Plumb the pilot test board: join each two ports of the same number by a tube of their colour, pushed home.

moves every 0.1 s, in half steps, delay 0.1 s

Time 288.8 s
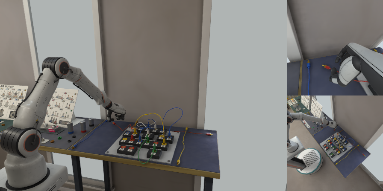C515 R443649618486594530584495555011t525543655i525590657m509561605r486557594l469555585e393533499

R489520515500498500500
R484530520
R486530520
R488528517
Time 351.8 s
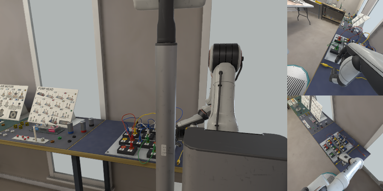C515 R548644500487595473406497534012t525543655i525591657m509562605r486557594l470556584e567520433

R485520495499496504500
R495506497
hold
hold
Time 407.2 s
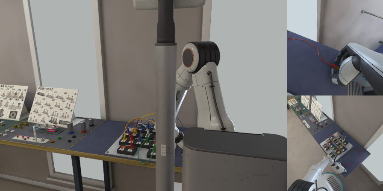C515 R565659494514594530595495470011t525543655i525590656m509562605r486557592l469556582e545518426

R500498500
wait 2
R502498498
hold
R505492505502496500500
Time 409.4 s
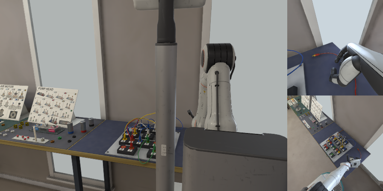C515 R582653543474580554589499545011t525543655i525590656m509562605r486557593l469556584e561520433

R514494538504474501500
R514496538504474499500
R514496538502474498500
R515494540502472498500
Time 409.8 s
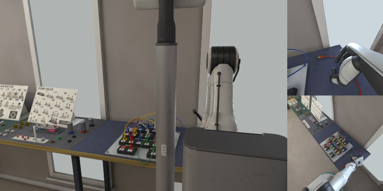C515 R584652552464579549579498562011t525543655i525590656m509562605r486557593l469556584e567522437

R513494542499472496500
R511492543499474494500
R509490541496476493500
R506490540496476491500
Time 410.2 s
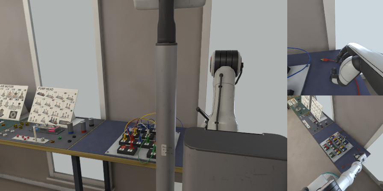C515 R586651561458582540564496577011t525543655i525590656m509562605r486557593l469556584e572526442

R504488538496478489500
R504486536493482487500
R502484536493482485500
R498484537493482485500
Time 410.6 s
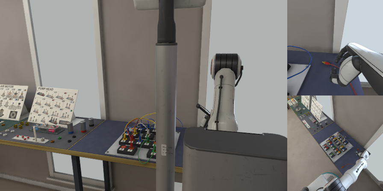C515 R587650569460587529551495586011t525543655i525590656m509562605r486557593l469556584e574529446

R497486535495484485500
R497488533494486483500
R496498529494486483500
R495504526495488485500
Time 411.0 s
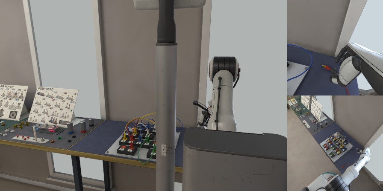C515 R587648576467593519539495592011t525543655i525590656m509562605r486557593l469556584e574532451

R497506515
hold
R502498498502500500500
hold
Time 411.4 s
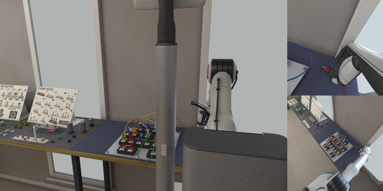C515 R587649579471594516535495593011t525543655i525590656m509562605r486557593l469556584e574535454

hold
hold
hold
R499496496
R497496497
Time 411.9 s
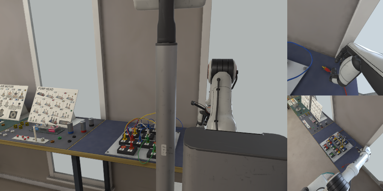C515 R587649579471594516535495593011t525543655i525590656m509562605r486557593l469556584e574535454

R497498497
hold
hold
R500498498
R491508498
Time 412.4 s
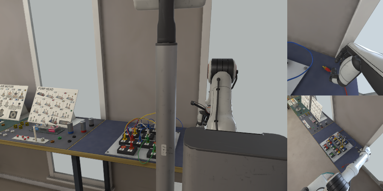C515 R586649579471594516535495593011t525543655i525590656m509562605r486557593l469556584e573534453

R481518496
R474526495500498500500
R472526496
R479528498
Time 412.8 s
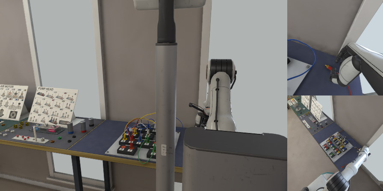C515 R583653578471594516535495594011t525543655i525590656m509562605r486557593l469556584e572535455

R485526499
R490522500
R494514499
R498506498500500500500
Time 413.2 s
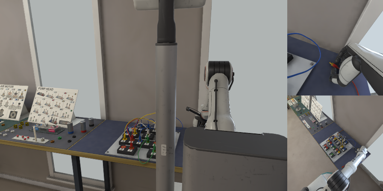C515 R579659579471594516534495594011t525543655i525590656m509562605r486557593l469556584e571537457

hold
Rt499500500
hold
Rt500502500i500497500
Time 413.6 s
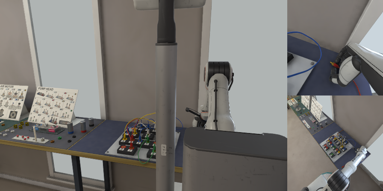C515 R579660579471594516534495594011t525544654i525590656m509562605r486557593l469556584e571538458

Rt500505500i500495500
hold
Ri500495500
Rt499502500i500495500
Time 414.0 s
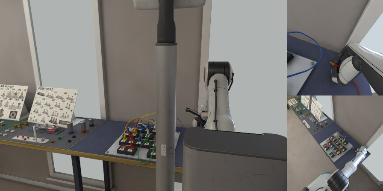C515 R579660578471594516534495594005t525547654i525586657m509562605r486557593l469556584e571538458

Rt499502500i500495500
Rt500503500i501495500
Rt500504500i501495500
Ri500499499
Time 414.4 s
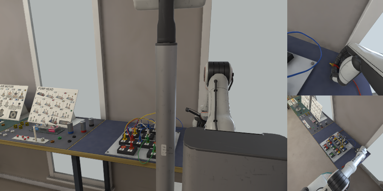C515 R579660578471594516534495594001t525549655i526581657m509562605r486557593l469556584e571538458

Rt500503498i501496497
Rm500500498r500500498l501500499
Rt500503498i501495498l501500498
Rt500503499i500496499m500500497r500500498
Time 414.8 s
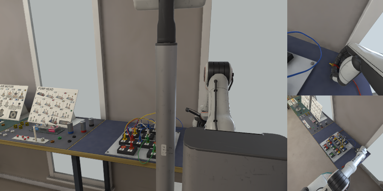C515 R579660579471594516534495594000t525550654i527579656m509562604r486557592l470556583e571538458

R502498498r500500498
Rl500500499
R502496498
R501482496
R502464491502496498500t500504499m500500499
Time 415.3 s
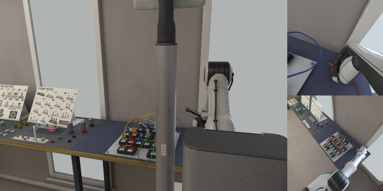C515 R579660579471594516534495594000t525550654i526579656m509562602r486557590l470556582e571538458

R497440486507492492500t500504499i500497499
R492420479508488490500t500505498i500496498m500500498r500501498l500500498
R482406471510484488500t500505498i501495498m500500496r500501497l500501497
R476400464513480485500t500506498i501494498m500500496r500501496l501501497
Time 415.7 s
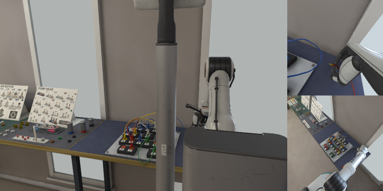C515 R578648576475595518529490595000t525551654i526578657m509562601r486557590l470556581e570531451

R469400460515480483500t501507497i501494497m500500496r500501496l501501497
R465402458515478483500t501508497i501493497
R457406454513478485500t501509496i501492496
R455410450514478487500
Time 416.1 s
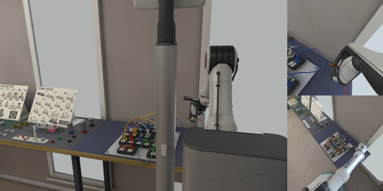C515 R573627569484595526513476596000t525551655i526578657m509562596r486559585l470557577e565520434

R451416445515478485500t501510496i502491496
R447422442515478485500i502490495m500500499
R437430436514478487500t501511495r499501499
R434438432512480487500
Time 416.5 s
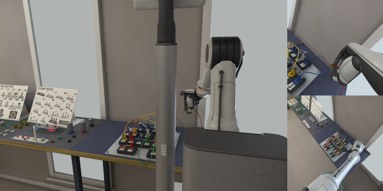C515 R563608558491593535495464593000t525551655i526578657m509562595r486559585l470557577e560514414

R428448430510480488500t501512494i502489494m500501499r499501498l500500499
R425458428508480488500
R419468427508478488500t502513493i503488493m500501498l500501498
R418478430508478488500
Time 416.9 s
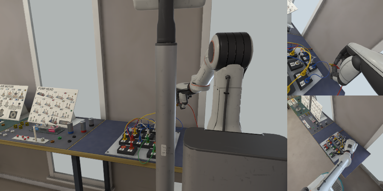C515 R548596544496591542479458588000t525551655i526578657m509563594r486560583l469558576e557512394

R412490433506476491500t502514493i502487492m500500498r500501498
R409498436504474491500
R406508440505472493500t502515492i501486491m500500498l501500499
R405516447505470493500
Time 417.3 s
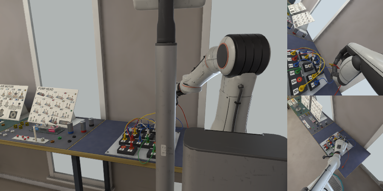C515 R529593530497588547461456581000t525551655i526578657m509563592r486560582l469558574e559514379

R403526455505468493500t502517491i503485491r500501498l500501499
R402532462505468493500
R406538471505472493500
R411540476505476493500i503484491m500501499l501500499
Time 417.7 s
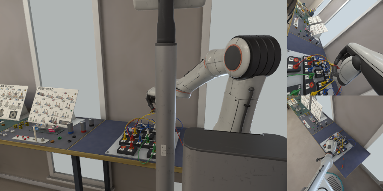C515 R508597520492587549442456568000t525551655i526578657m509563591r486561580l469559573e562514378

R427536485505484493500
R441532490505490493500
R456526493505494493500
R464522495505496493500
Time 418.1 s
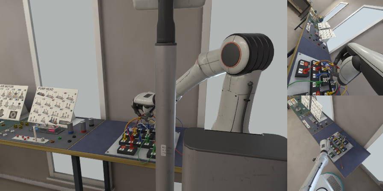C515 R492605517492585552431458559000t525551655i527577657m509564590r486561580l469559572e562513386

R471518496503498493500t502516492i502486491m500500499r500501499
R475516497503500493500t502511494i501490494m500500498r499501498l500500499
R475514497505502493500t501508496i500493496
R477514497505502493500
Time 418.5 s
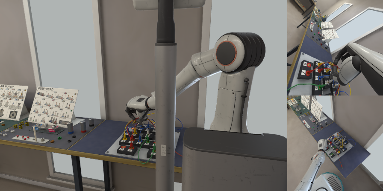C515 R486609517497584553428461557000t525551655i528578657m509564589r486561579l469559572e560512391

R479516498504504491500
R482514500504506491500m500500501r500500501
R480514500504506489500l501500501
R478514501505508487500
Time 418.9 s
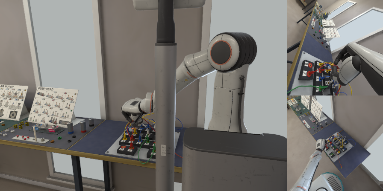C515 R481612517504583556427464559000t525551655i526578657m509564588r485561579l468559571e557512396

R476520501507512484500
R476524503506518480500t501509496i501492496
R475526505507520476500t502511495i502490495
R473528508507522474500t502513494i502489494
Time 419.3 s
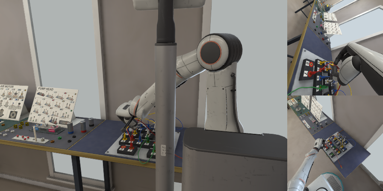C515 R477617518520579558429470564000t525551655i526578657m509564589r485561580l469559572e550512403

R475528507506524472500t502515493i502487493
R479528508506526470500t502516492i503486492
R482526510506526470500t502517491i503485491
R482528510504526471500
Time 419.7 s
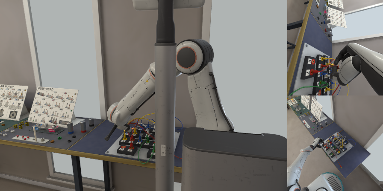C515 R473622520546570555437482575000t525551655i526578657m509564589r485561580l469559572e534517413

R482528510504526471500
R484528512502524471500t503517491
R486530513500524469500
R491534514500526469500t503516492i503486492r500500499
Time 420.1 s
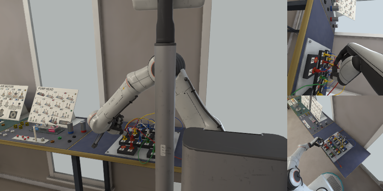C515 R470628522569556545450493586000t525551655i526578657m509564589r485561580l469559572e515527422

R493540514498524470500t502517491i503485491
R496542511497520476500
R500542508498514482500t502513493i502488493
R503528505500506490500t502511495i502491495l500500499
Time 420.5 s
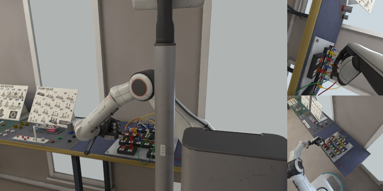C515 R469636524586541529466505594000t525551655i526578657m509564589r486561579l469559572e499543431

R502510502499502496500t501508496i501493497
R502498500500500500500i501493496l501500500
hold
hold
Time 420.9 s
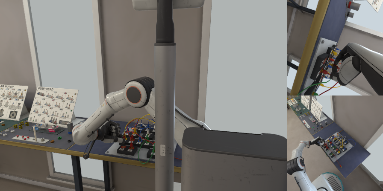C515 R469639524589536526469507595000t525551655i526578657m509564589r486561579l468559571e495548433

hold
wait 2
R504498501
hold
hold
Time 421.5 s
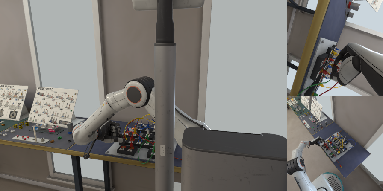C515 R469639525589537526469507595000t525551655i526578657m509564589r486561579l469559572e496548433

hold
R500512500500500498500
R498522502497500497500
R498524500
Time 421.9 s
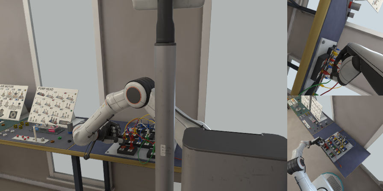C515 R469641525590536526469507595000t525551655i526578657m509564589r486561579l469559572e495549434

R500516498t502509495i502492496
R502512498i501493497
R502508498
R500506498t501509496
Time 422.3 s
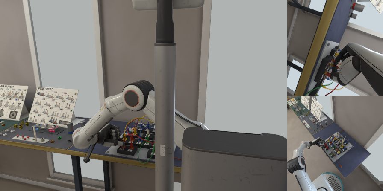C515 R469645525590535526469508595000t525551655i526578657m509564589r486561579l469559572e493552435

R500504498
R502504500t502509495i502492496
Rt503511495i502490495
Rt503513494i502489494
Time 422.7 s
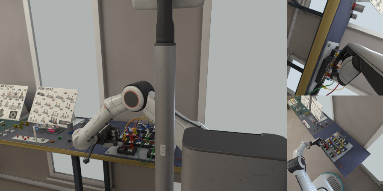C515 R469646525590535526469508595000t525551655i526578657m509564589r486561579l469559572e493552435

Rt503514493i502487493
Rt503519490i503483490m500499501r500500501l501500501
R503504497t505529483i506474482m500499502
R505508495t506533479i506469477m500500501
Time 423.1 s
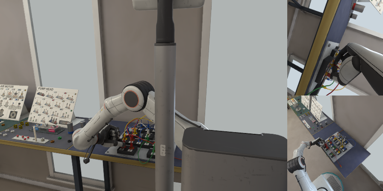C515 R469646525590535526469508595000t525552655i529578658m509564589r486561580l469559572e493552435

R503510493t506534478i504467474
R505512495t508534478i507467475m500500499r500500499
R507516494m500500499
R507516494
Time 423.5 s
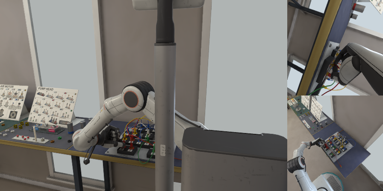C515 R469647525590536526469508595000t523553655i526578658m509564590r486561580l469559573e493553435

hold
hold
hold
hold
R505506497t505523487i505477486
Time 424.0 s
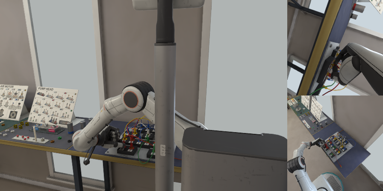C515 R469647525590536526469507595000t523553655i526578658m509564589r486561580l469559572e493553435

R502500498t501506497i501494497
R502498498t500499500i500501500
R503496497500500502500t500499500i500502500
R506490499497500515500t500498500i500502500
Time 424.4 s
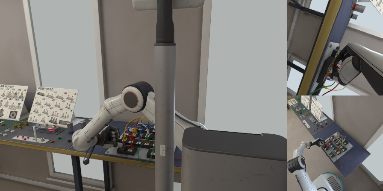C515 R468647524590536526469508595000t523552655i526579658m509564589r486561580l469559572e493553435

R506486501494500528500t500497500i500502500
R509480502493502536500t500493499i499508499m500499504r500499502l500499502
R508480500494502538500t501492500i499509499m500498509r500500505l500499504
R506476501494502538500t501496500i499506499m500497511r500498505l500498505
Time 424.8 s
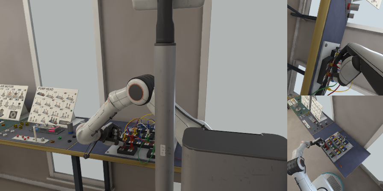C515 R469646525582551524469506595003t523548655i526583658m509564590r486561580l469559573e499545433

R506478501494502538500t501500500i500501499m499499510r500495506l501498508
R506480501495502534500t500502500m499500507r500496506l501498506
R506482499495502526500i500498500m500500503r500498505l500500504
R504486499497500517500m500501502l501500502
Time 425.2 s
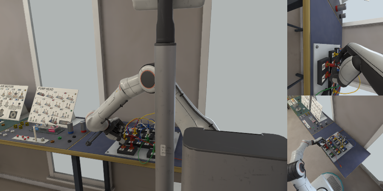C515 R469643525566572521469501595009t524545655i525589656m509561603r486556588l469556581e510534431

R504492499498500509500i500499500m500501502r500500503l501500502
hold
R502498500r500501502l500499501
Rr500501502
